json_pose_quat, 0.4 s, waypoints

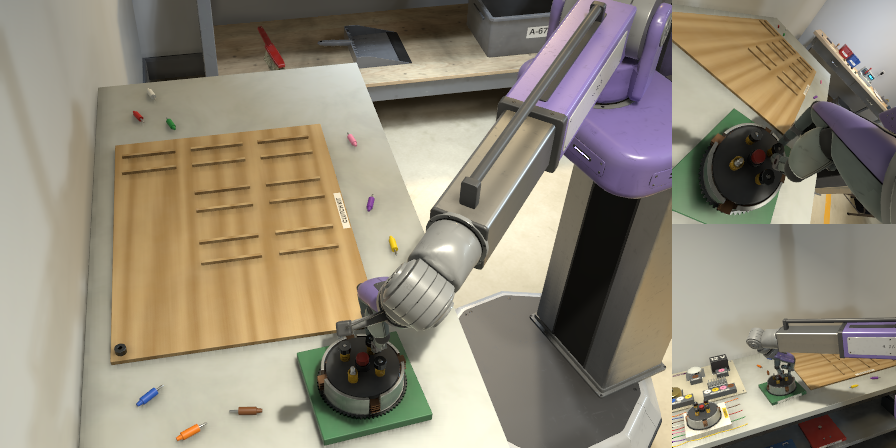R 618 257 951, 0 0 -100, -20 -98 0, 0, tips 15 33 122, 16 62 122, 7 33 70, -8 28 65, -17 31 56. Base. Camera 997 916 1847, -32 -67 -67, -90 43 0
{"arm": {"position": [0.618, 0.257, 0.951], "rotation": [0.002, 0.995, -0.099, 0.001], "gripper": 0.000, "thumb": [0.015, 0.033, 0.122], "index": [0.016, 0.062, 0.122], "middle": [0.007, 0.033, 0.070], "ring": [-0.008, 0.028, 0.065], "little": [-0.017, 0.031, 0.056]}, "base": [0.000, 0.000, 0.000]}

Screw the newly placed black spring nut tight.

{"arm": {"position": [0.620, 0.256, 0.955], "rotation": [0.000, 0.948, 0.317, 0.001], "gripper": 0.006, "thumb": [0.016, 0.027, 0.121], "index": [0.015, 0.068, 0.123], "middle": [0.007, 0.033, 0.073], "ring": [-0.008, 0.028, 0.066], "little": [-0.017, 0.031, 0.060]}}
